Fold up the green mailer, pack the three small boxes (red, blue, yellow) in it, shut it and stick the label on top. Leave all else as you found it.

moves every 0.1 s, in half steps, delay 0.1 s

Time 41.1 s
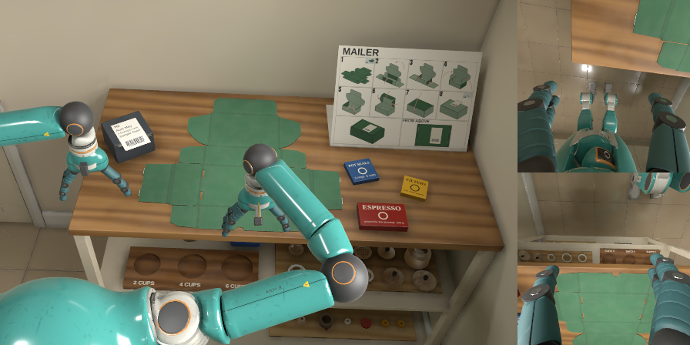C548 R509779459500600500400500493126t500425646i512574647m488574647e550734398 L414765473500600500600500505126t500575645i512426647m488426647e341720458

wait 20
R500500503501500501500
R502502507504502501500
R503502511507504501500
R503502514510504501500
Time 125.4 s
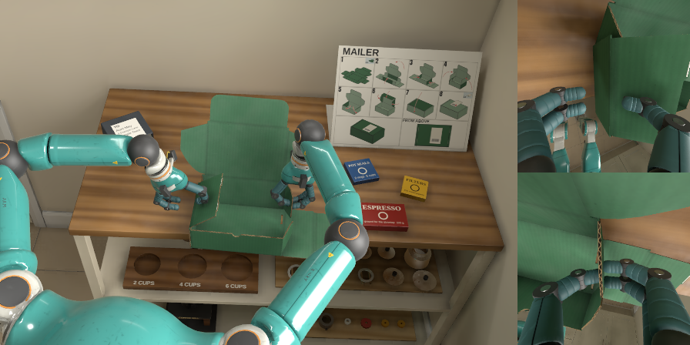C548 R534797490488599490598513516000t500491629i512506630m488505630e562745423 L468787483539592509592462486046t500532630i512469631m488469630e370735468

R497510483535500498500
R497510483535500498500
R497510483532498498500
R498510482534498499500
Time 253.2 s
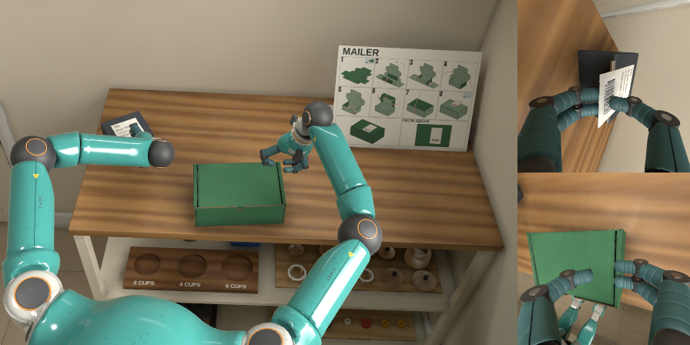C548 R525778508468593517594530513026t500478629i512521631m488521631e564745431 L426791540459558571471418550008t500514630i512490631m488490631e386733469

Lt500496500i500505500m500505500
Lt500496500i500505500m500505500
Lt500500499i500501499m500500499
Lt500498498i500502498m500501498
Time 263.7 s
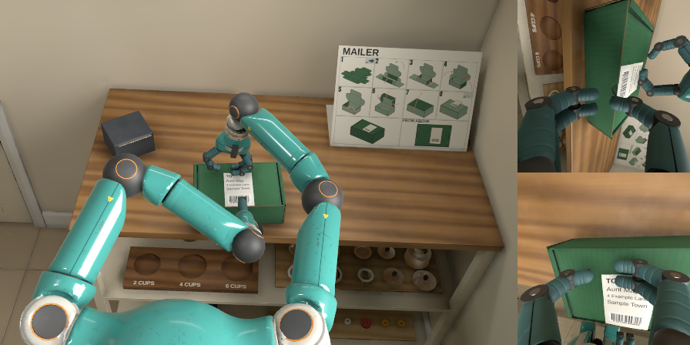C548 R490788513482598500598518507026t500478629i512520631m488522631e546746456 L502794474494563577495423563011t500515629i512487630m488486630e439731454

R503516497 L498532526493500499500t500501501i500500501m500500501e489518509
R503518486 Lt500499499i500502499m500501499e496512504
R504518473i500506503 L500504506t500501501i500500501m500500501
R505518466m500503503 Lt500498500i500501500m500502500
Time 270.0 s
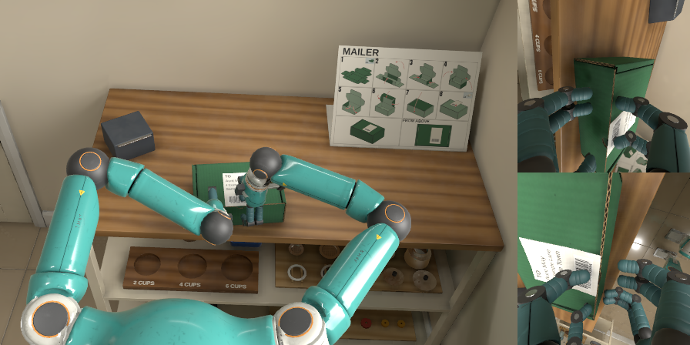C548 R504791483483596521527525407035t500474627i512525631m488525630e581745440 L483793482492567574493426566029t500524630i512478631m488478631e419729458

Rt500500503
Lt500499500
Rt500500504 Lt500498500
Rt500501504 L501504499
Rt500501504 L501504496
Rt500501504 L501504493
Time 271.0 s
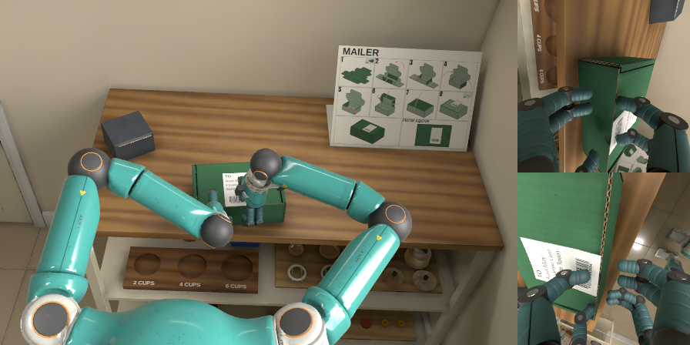C548 R504791483483596522527526407034t500474629i512525631m488525630e581745440 L484793480492567574493426566030t500525630i512478631m488478631e420729458

Lt500495498
Rt500499505
Lt500495498
R501512499 L499500499
R507490498t500498504 L500482500
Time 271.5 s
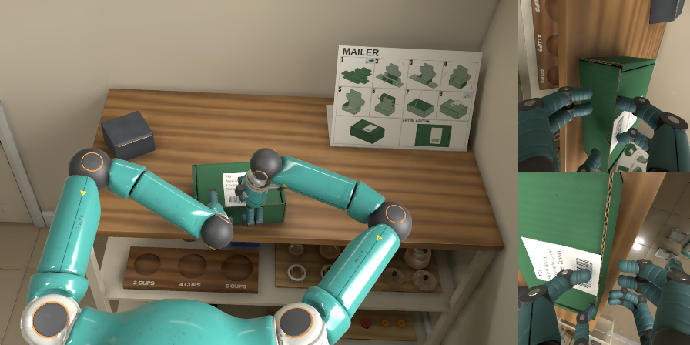C548 R504791483483596522527526407034t500475630i512525631m488525630e581744440 L484793480492567574493426566030t500524630i512478631m488478631e420729457

R517464497t500494503i500503500m500503500e507476490 L497460497t500497498i500499500m500499500e493470490
R547446492 L487444479t500501500e483456486
R579444484t500497497i500503500m500503500 L472440457t500506501i500496500m500496500
R599450481t500496497i500505500m500505500 L451452444t500507502i500496500m500496500
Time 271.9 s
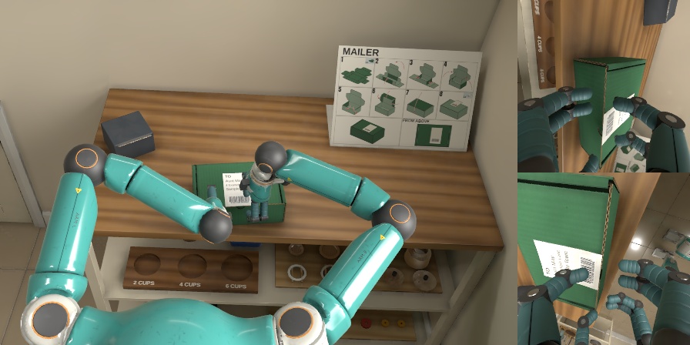C548 R511783481483597520527524407041t500470633i512528631m488528630e587739433 L482784477492567574493426567027t500521628i512477631m488477631e416721455

R601456481t500496499i500507504m500507504 L432466441500500500500t500505501
R600456482500500500500t500495502m500507505 L422472439t500507501i500494500m500494500
R593458484i500505504 L425474442e444470480
R559474490 L454484464t500504500
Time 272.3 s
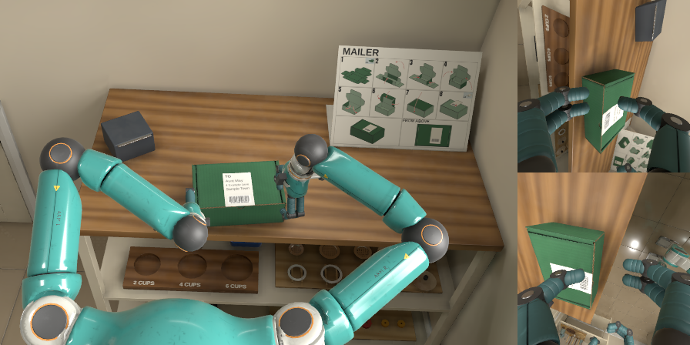C548 R533773477483596520527524407052t500465632i512534634m488535634e598736417 L467776465493567574493426567040t500529630i512472631m488472631e404715452

R520492497 L483496489
hold
hold
hold
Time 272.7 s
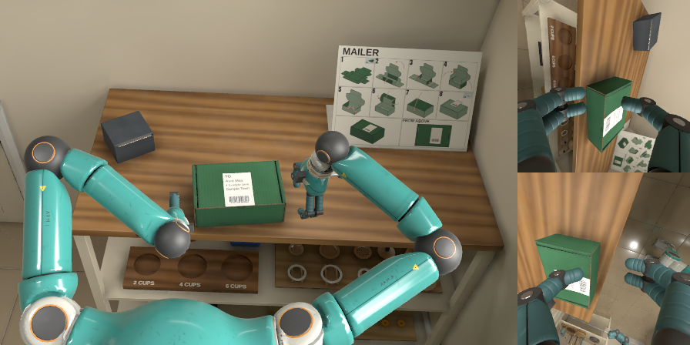C548 R537771476483597520527524407055t500464633i512536635m488536635e599735415 L463775462493567574493426567045t500531630i512469631m488469631e403714451

hold
hold
hold
hold
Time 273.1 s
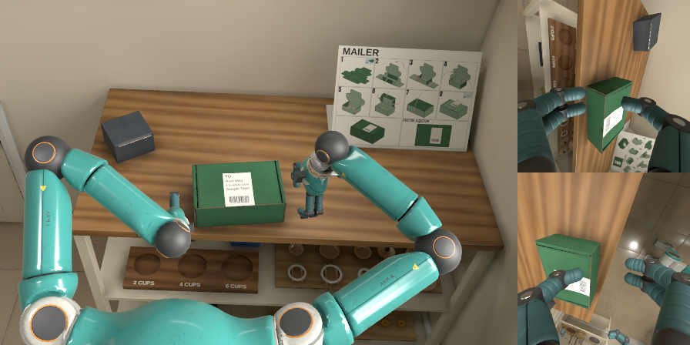C548 R537771476483597520527524407055t500464633i512536635m488536635e599735415 L463775462492567574493426567045t500531630i512469631m488469631e403714451

hold
hold
hold
hold
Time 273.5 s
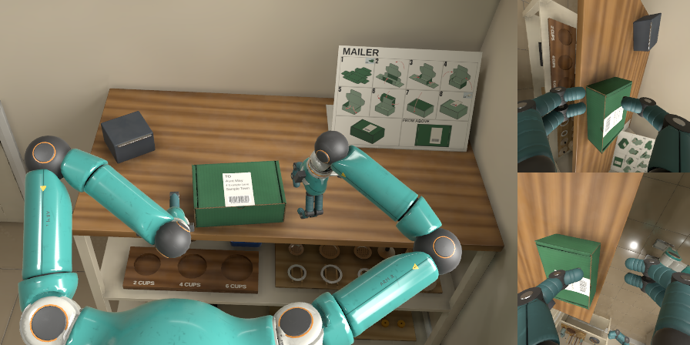C548 R537771476483597520527524407055t500464633i512536635m488536635e599735415 L463775462492567574493426567045t500531630i512469631m488469631e403714451

done
